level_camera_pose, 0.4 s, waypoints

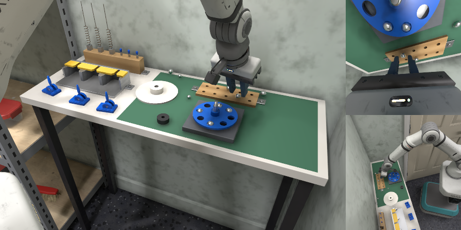R 171 393 629, 25 91 32, -79 0 61, 24. Camera 1192, -1 60 80, 100 2 0
R543598407525591532421500561024

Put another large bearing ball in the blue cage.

R544602408
